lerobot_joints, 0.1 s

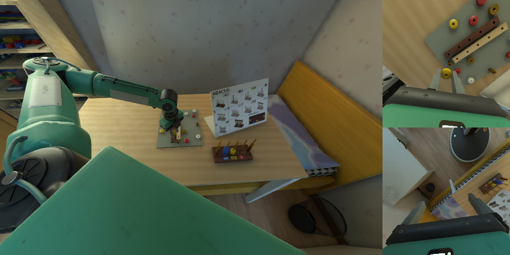R joints 7 113 20 120 -56 100 -144, 376 -418 463, 0 0 -100, 0 100 0, 110. L joints 95 65 -114 126 80 -74 -42, 439 299 124, 0 1 -100, 96 -26 0, 26. Torso joints 674. Base. Head 27 51. Camera 122 34 659, 56 29 -78, 45 -89 0
{"right_j1.pos": 6.8, "right_j2.pos": 112.7, "right_j3.pos": 20.1, "right_j4.pos": 120.1, "right_j5.pos": -56.3, "right_j6.pos": 100.2, "right_j7.pos": -144.1, "right_grip.pos": 100, "left_j1.pos": 95.1, "left_j2.pos": 64.6, "left_j3.pos": -113.9, "left_j4.pos": 126.5, "left_j5.pos": 79.8, "left_j6.pos": -73.6, "left_j7.pos": -42.3, "left_grip.pos": 24, "t1.pos": 674.1, "forward.pos": 0.0, "left.pos": 0.0, "turn_left.pos": 0.0, "pan.pos": 26.9, "tilt.pos": 50.9}

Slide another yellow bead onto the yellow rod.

{"right_j1.pos": 7.0, "right_j2.pos": 112.6, "right_j3.pos": 20.1, "right_j4.pos": 120.1, "right_j5.pos": -56.3, "right_j6.pos": 100.3, "right_j7.pos": -144.1, "right_grip.pos": 100, "left_j1.pos": 95.6, "left_j2.pos": 57.2, "left_j3.pos": -110.2, "left_j4.pos": 125.7, "left_j5.pos": 83.2, "left_j6.pos": -76.0, "left_j7.pos": -28.0, "left_grip.pos": 0, "t1.pos": 674.0, "forward.pos": -0.1, "left.pos": 0.1, "turn_left.pos": 0.0, "pan.pos": 26.7, "tilt.pos": 50.9}
